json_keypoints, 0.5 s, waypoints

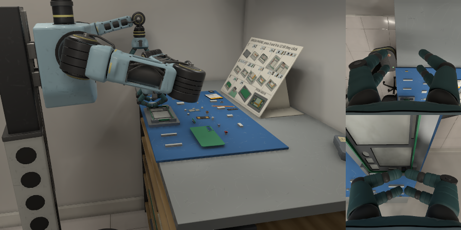R 353 92 31, 8 41 -91, -98 19 0, 3, tips 19 -10 109, 19 10 109, -19 9 109, -19 -9 109. L 419 455 137, 0 -1 -100, 98 -19 0, 58, tips 19 37 131, 19 -38 131, -19 -38 131, -19 37 131. Base. Camera 2 -1026 401, 35 88 -33, 93 -37 -1
{"right": {"points": [343.5, 42.4, 140.0, 364.6, 89.9, 31.2, 341.6, 94.2, 31.1], "thumb": [18.6, -9.6, 109.1], "index": [18.6, 10.0, 109.1], "middle": [-18.6, 9.2, 108.6], "ring": [-18.6, -9.1, 108.8]}, "left": {"points": [419.2, 456.6, 257.4, 458.0, 448.0, 137.6, 380.9, 462.6, 137.3], "thumb": [18.8, 37.0, 130.9], "index": [18.6, -37.6, 130.7], "middle": [-18.6, -37.7, 130.9], "ring": [-18.6, 37.3, 130.9]}, "base": [0.0, 0.0, 0.000]}

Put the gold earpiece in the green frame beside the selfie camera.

{"right": {"points": [343.2, 42.4, 161.1, 364.6, 89.9, 52.3, 341.1, 94.3, 52.3], "thumb": [18.6, -9.8, 109.1], "index": [18.6, 11.0, 109.3], "middle": [-18.6, 9.5, 108.6], "ring": [-18.6, -9.5, 108.7]}, "left": {"points": [419.2, 456.5, 257.4, 458.2, 448.0, 137.6, 380.8, 462.7, 137.3], "thumb": [18.8, 37.2, 131.0], "index": [18.6, -37.2, 130.7], "middle": [-18.6, -37.3, 130.9], "ring": [-18.6, 38.0, 131.1]}, "base": [0.1, 0.1, -0.001]}
